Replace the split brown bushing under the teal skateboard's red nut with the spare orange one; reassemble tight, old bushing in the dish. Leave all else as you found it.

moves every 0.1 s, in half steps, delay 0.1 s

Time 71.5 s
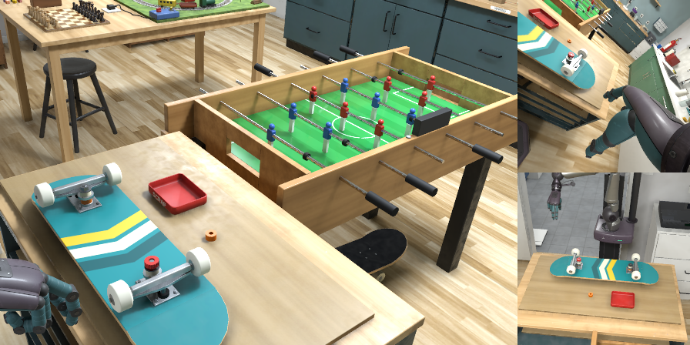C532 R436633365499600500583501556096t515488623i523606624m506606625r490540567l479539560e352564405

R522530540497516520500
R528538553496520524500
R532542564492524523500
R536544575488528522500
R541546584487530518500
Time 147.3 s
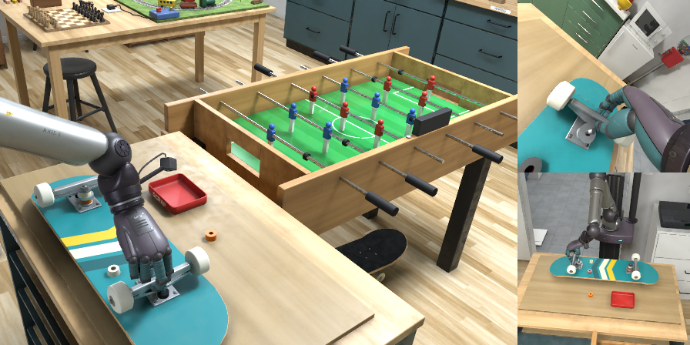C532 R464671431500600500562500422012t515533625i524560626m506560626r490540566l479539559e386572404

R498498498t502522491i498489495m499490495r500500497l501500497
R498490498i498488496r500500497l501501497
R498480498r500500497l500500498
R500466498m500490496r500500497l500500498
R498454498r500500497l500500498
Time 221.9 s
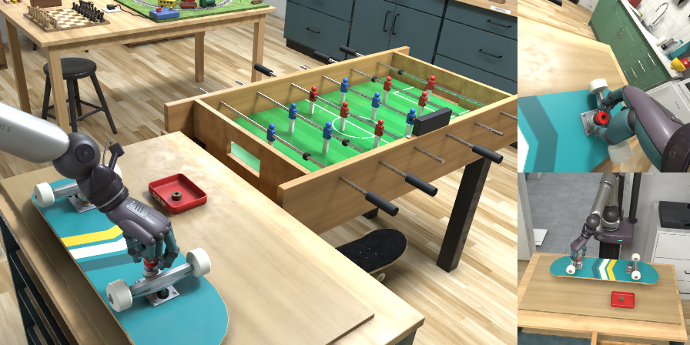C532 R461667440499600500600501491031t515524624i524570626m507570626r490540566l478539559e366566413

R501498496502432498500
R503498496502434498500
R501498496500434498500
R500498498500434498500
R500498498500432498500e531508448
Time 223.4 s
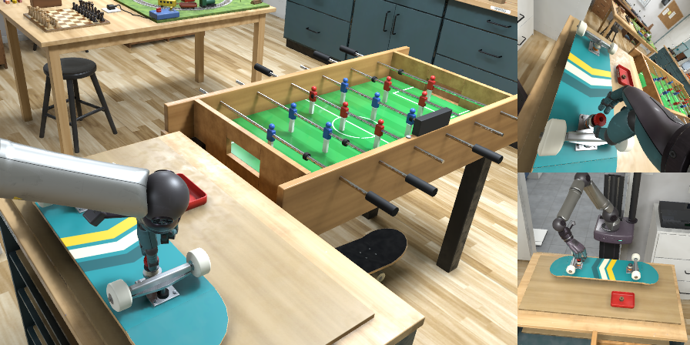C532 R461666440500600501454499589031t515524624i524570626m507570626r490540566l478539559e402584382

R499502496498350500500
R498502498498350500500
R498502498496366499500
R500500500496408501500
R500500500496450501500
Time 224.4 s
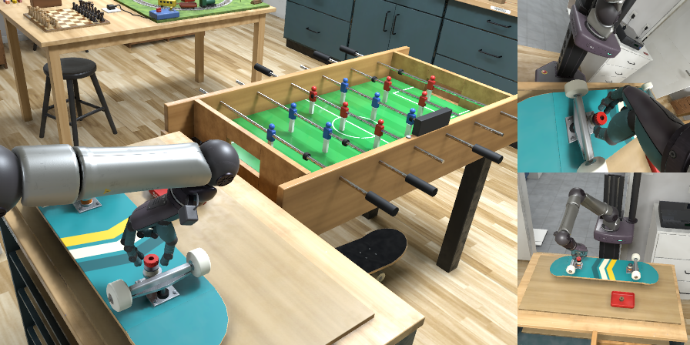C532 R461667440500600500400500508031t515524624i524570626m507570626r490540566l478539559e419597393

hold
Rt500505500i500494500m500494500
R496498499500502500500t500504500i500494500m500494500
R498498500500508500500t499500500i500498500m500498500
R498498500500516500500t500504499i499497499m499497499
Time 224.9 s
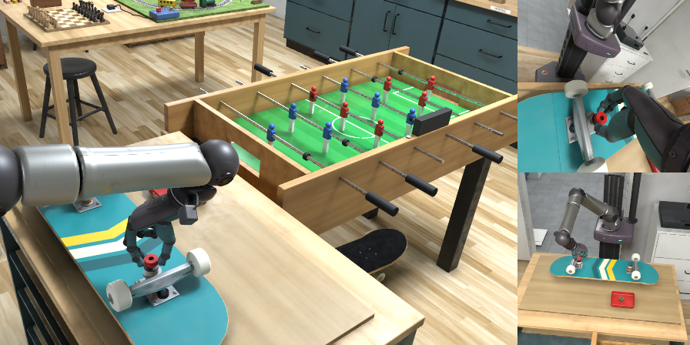C532 R461667440500600500400500509020t515528625i524563626m507563626r490540566l478539559e419597393

R498500500500534500500t501509497i499496498m499496497r500501498l501500498
R498500500500556498500t501512497i499494498m500494497r500500497
R498498500500588498500m500496498r500500497l501501497
R498498500500616498500t501512497i499493498m500495498r500500497
R498498500500638500500r500500497l501500498
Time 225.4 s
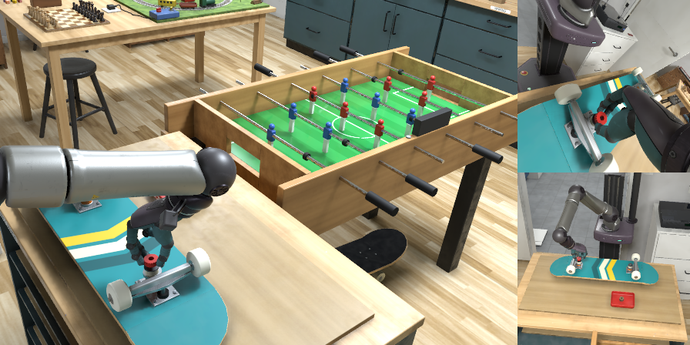C532 R461667440500600500409500541018t514529624i524562626m506562625r490540563l479540557e416595389

R498498500502646500500t502512497r500500497l500500498
R498498500502650500500
R498498500502650500500m500496499r500501497l500500498
R498498500500650500500
R498498500500650500500t503512497r500501498l500501498
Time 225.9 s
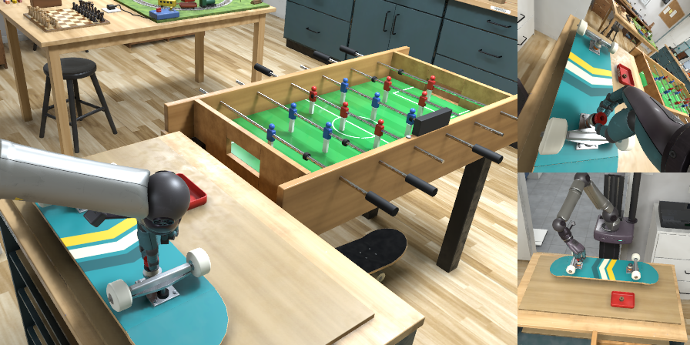C532 R461667440500600500493500600018t514529624i524562625m506562625r490541558l479540553e393578384

R498500500500650498500
R496500497500646498500
R496500497500628498500r500501499l500501499
R496498499500604498500
R496498499500586498500
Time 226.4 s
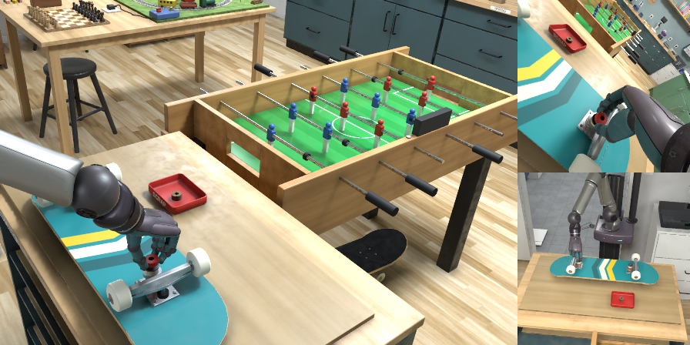C532 R461667440499600500575501566018t514530624i524562625m506562625r490542556l478542551e372568397

R496500499498576498500t504511497m500495498r499501499
R496500501498572500500
R498500502498568500500
R498498502500566500500
R498498502498566500500
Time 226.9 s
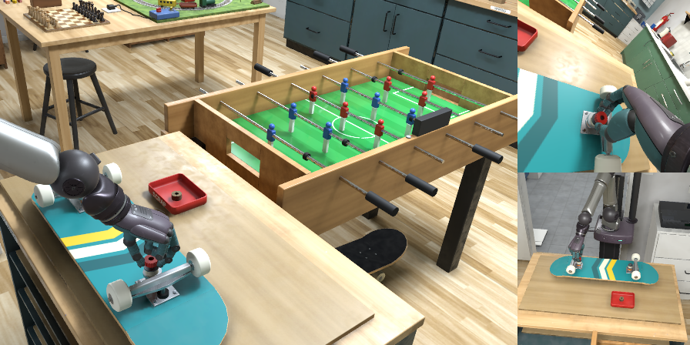C532 R461667440499600501597501522018t515530624i524562626m506562625r490543556l478542551e366566407

R498498502498570500500
R498498502496580499500
R498498500496590497500
R500498500496602497500
R500498500496620497500
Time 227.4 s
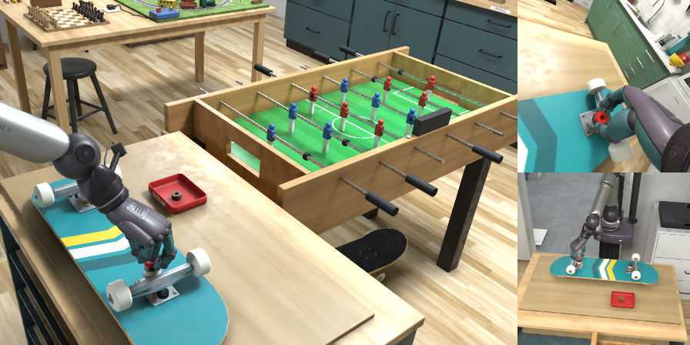C532 R461667440499600502595501468018t515530624i524563626m506563625r490543556l478542551e366567415

R500498500496634499500
R500498500496644501500
R500498502496648501500
R498498502496650501500
R498498502496650501500e595564575
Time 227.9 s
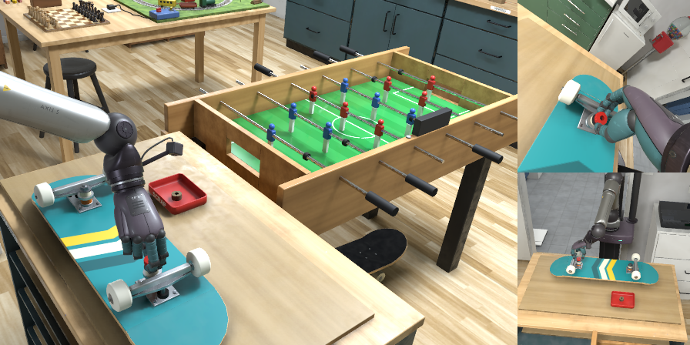C532 R461667440500600502540502408018t515529624i524562625m506562625r490543556l478542551e376571427

R498498502498650502500
R498498502497650504500
R500498502499650504500
R500498502499628504500
R500498500499586504500
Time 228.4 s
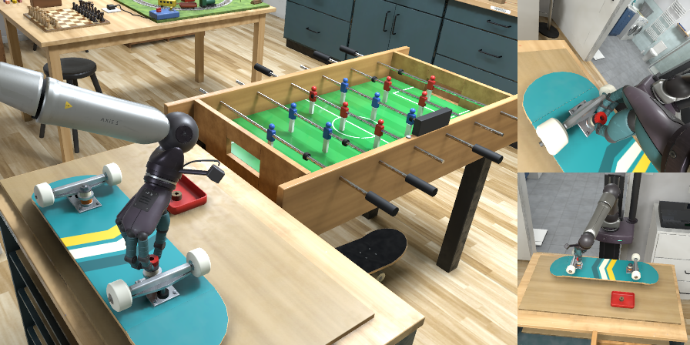C532 R461667440501600501436501423018t515530624i524562625m506562625r490543556l478542551e397586439

hold
hold
hold
hold
R498498500500500500500
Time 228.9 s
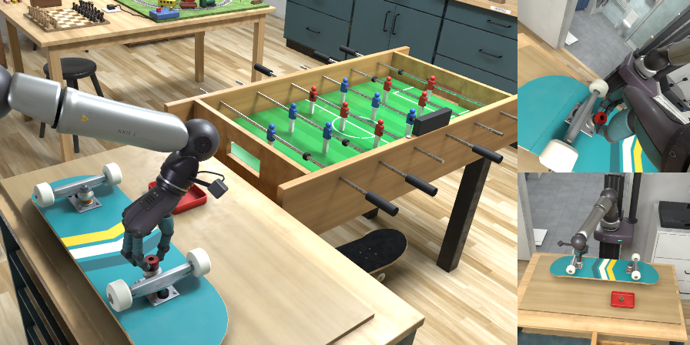C532 R461667440500600500423500436018t515530624i524562625m506562625r490543556l478542551e400588439

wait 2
Rt501506499i499496499m500498500
Rt500501500i500499500m500499500
R498498500500494500500t500498500i500502500m500502500
R498498498500486500500t500496500i500504500m500504500
R498498498500466500500t500494500i500507500m500507500r500499502l500499501
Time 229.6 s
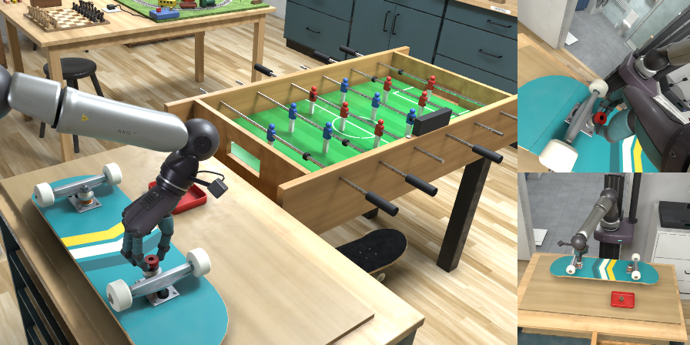C532 R461667440500600500423500436020t516528624i525564626m506563626r490543556l478542551e400588440

R498498498500444500500t500496500i499506500m500506500r500499504l501498503
R498500500500410500500t500499500i499503500l501497504
R498498500500382500500r500499506l501499505e434450481
R498498498500364500500
R500498498500354500500r500499505l500500503
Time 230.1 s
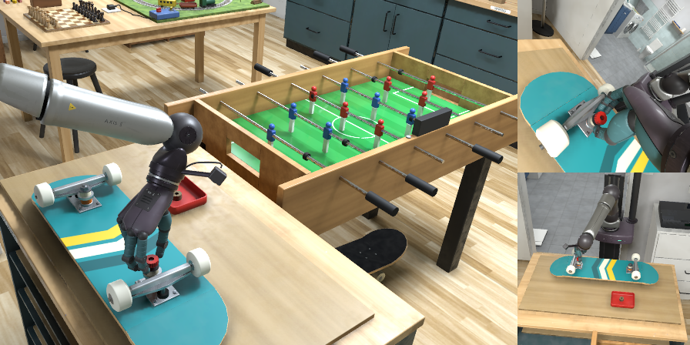C532 R461667440500600500464500407032t515524624i524570626m506570626r490541562l479539556e390581438

R500498500500350498500r500500502
R500498500500350498500r500500502l500500502
R498498500500350498500
R496498499500350500500
R496500499500352500500
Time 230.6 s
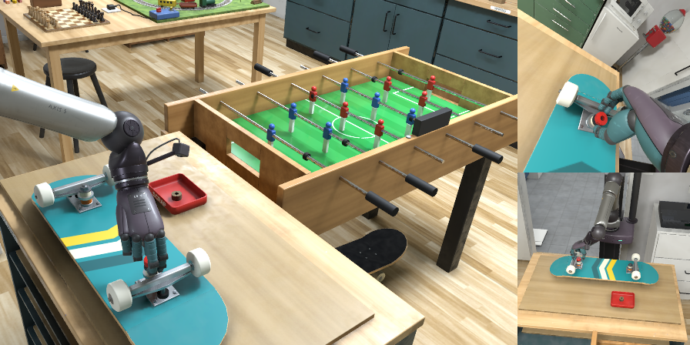C532 R461667440499600501559501419031t516524624i524570626m506570626r490540566l478539560e373570424

R496500499500358498500
R496498497500378498500
R498498498501400496500
R500496498503418496500
R500498498502428498500
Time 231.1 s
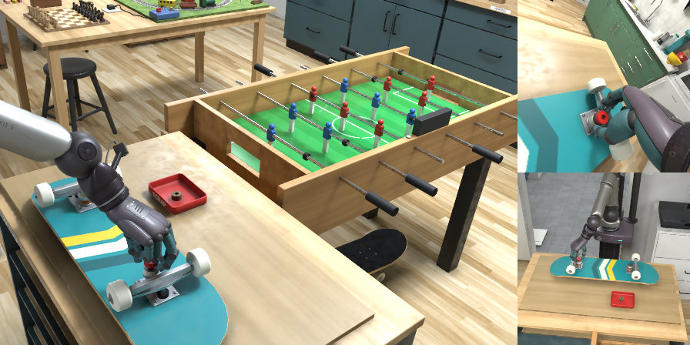C532 R461667440499600500600501491031t516524624i524570626m506570626r490540566l478539560e365566412

R501496496502432498500
R501498496500434498500
R501498496500434498500
R500498498500434498500
R500498498500434498500
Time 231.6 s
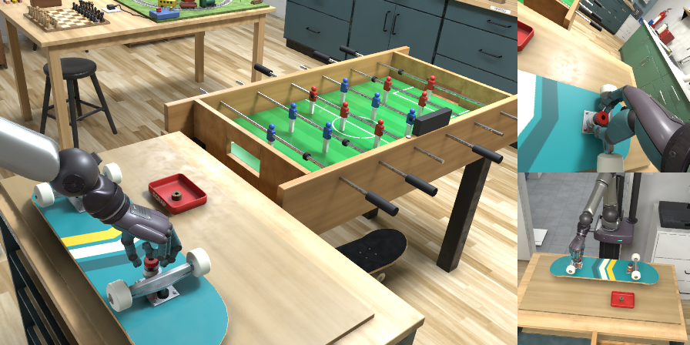C532 R461667440499600500594501535031t516524624i524570626m506570626r490540566l478539560e367566405

R500496500502422498500e542512442
R500496500502406498500
R502496500502388498500
R502496498502372498500
R500496498504360499500
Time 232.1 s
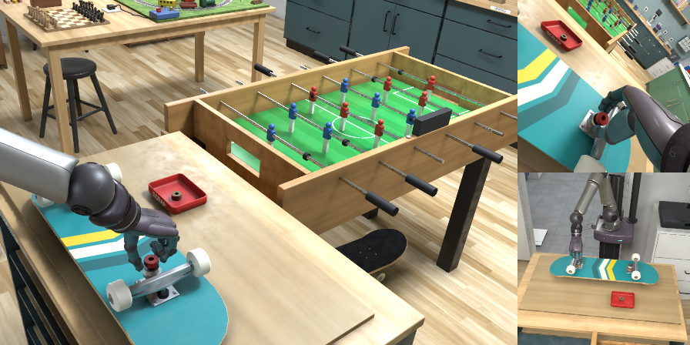C532 R461667440499600499565501576031t516524624i524570626m506570626r490540566l478539560e375568396

R501498496502354500500
R499500496502350500500
R499500496500350500500
R499502496500350500500
R499502496500350500500
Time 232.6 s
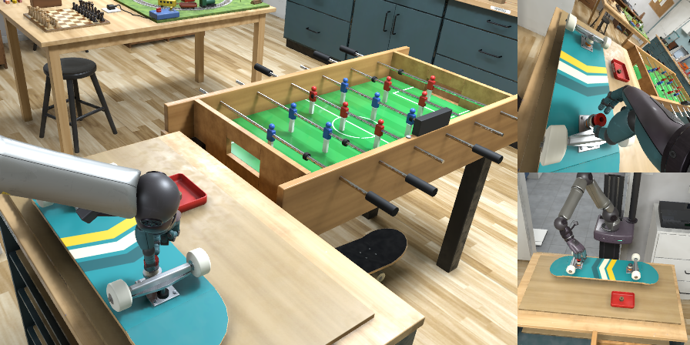C532 R461667440501600500465500594031t516524624i524570626m506570626r490540566l478539560e401583384

R499502496498350502500
R498502498498350502500
R498500498498364502500
R498500500498404502500
R498498500496446499500
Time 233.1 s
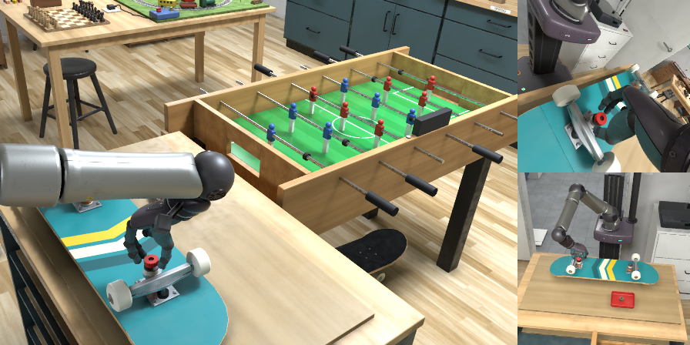C532 R461667440500600502403500524031t516524624i524570626m506570626r490540566l478539560e417596392

hold
R498498500498492500500
hold
hold
hold
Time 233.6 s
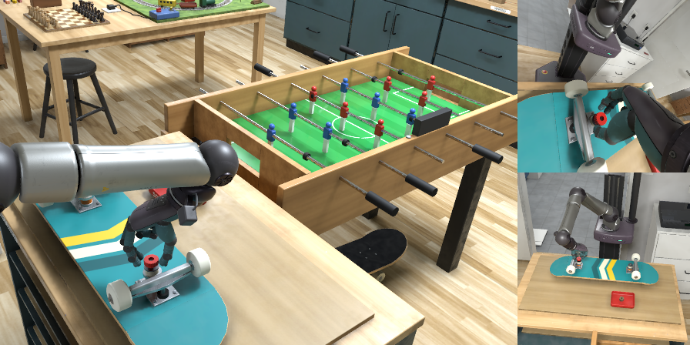C532 R461667440500600500400500508031t516524624i524570626m506570626r490540566l478539560e418597394

R498500500t499505500i500493500m500494500
hold
Rt500505500i500493500m500494500
R498500500500502500500t500505500i500493500m500494500
R498498500500508500500t500499500i500498500m500494500
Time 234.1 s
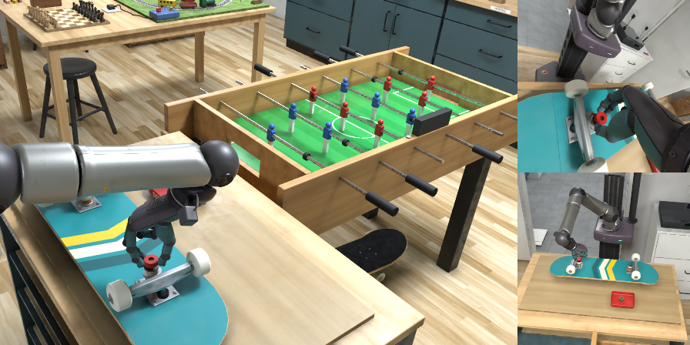C532 R461667440500600500400500508021t515528625i524564626m506564626r490540566l478539560e418597394

R498500500500516500500t500503499i499497499m500498499
R500500500500534500500t501508498i499495498m500497498r500500498l501500498
R500500500500556498500t501512497i499494498m500496497r500500497
R498498500500590498500r500500497l501500497
R498498500500618500500r500500497
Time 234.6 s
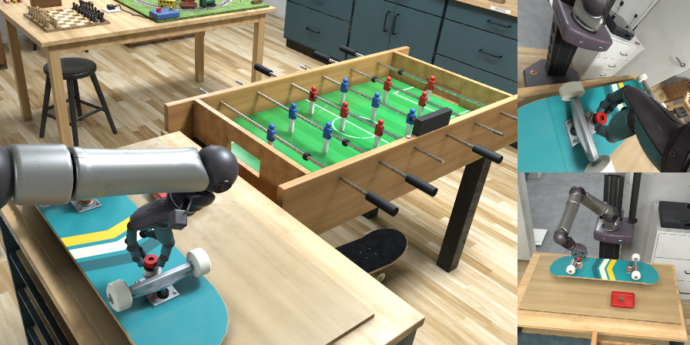C532 R461667440500600500406500534018t515529624i524562626m506562625r490540563l479539557e416594390

R498498500500636500500i499493498r500500497l501500498
R498498500500646500500t502511497r500500497l501501498
R498498500500648500500r500500497l500500498
R498498500502650500500l500500498
R498498500502650500500t503512497i498494498r500501497l500500498
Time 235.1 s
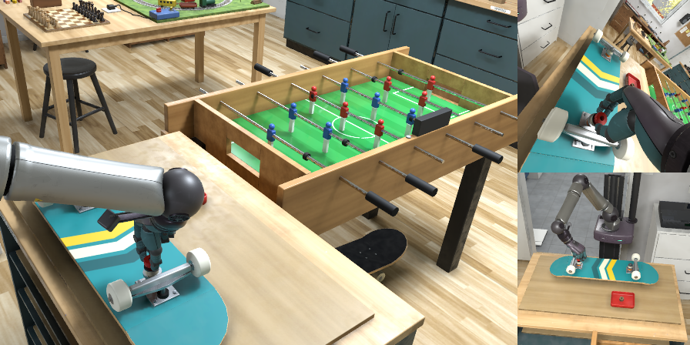C532 R461667440500600499473501596018t514529624i525561626m506562625r490540559l479540554e398581384

R498498500500650498500
R498500500500650498500
R498500500500646498500r500501499l500501499
R496498497500628498500
R496498497500606498500
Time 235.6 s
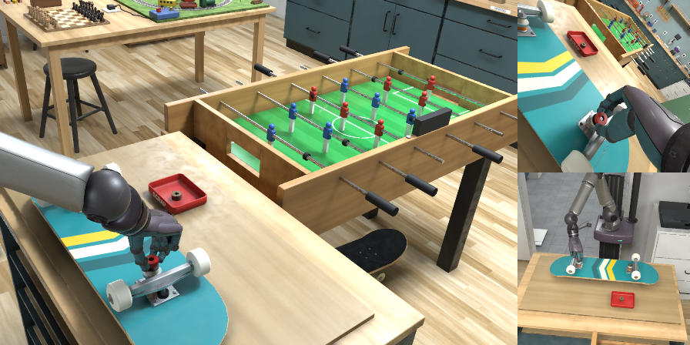C532 R461667440499600500565501576018t514529624i524562626m506562625r490541557l478541552e375568395

R496498499500586498500r499501499l500501499
R498500500498576498500
R498500502498570500500
R498498502498568500500
R498498502500568500500
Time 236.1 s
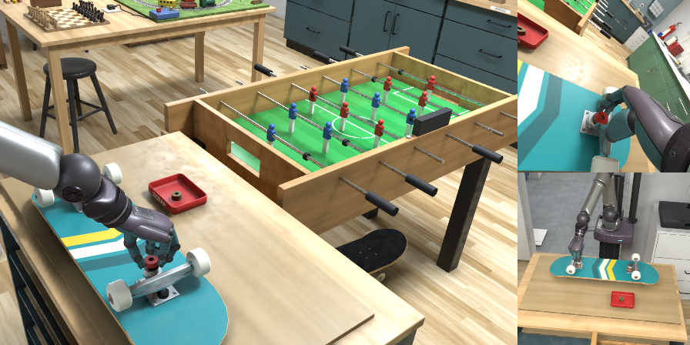C532 R461667440499600500593501536018t515530624i524563626m506563625r490542556l478542551e368566404

R498498500500566498500
R498498500498572500500
R498498500498580500500
R500498500496590499500t504510497i498492497m500494498r500501500
R500498500496604497500
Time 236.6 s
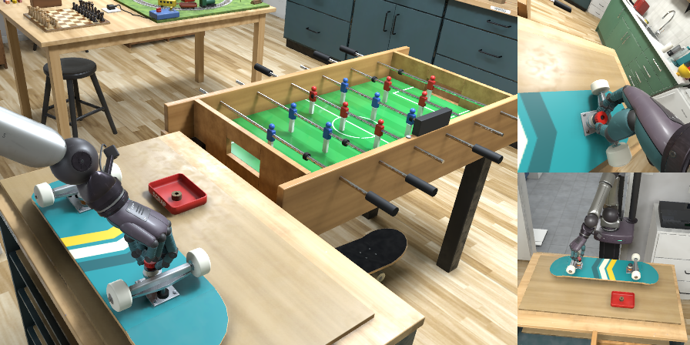C532 R461667440499600501598502482018t514531624i524563626m506563625r490542556l478542551e365566414

R500498500496620497500
R500498500496636499500
R498498500496644499500
R498498500496648501500e585548589
R498498502498650502500i499493498m500496499
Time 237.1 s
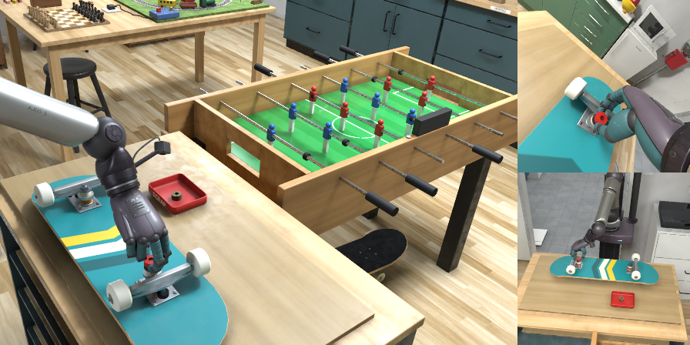C532 R461668440500600501549501413018t515529624i524562625m506562625r490543556l478542551e376571429

R498498502498650502500
R498498502498650502500
R498498502498650502500
R498498502500650502500
R500498502500630502500
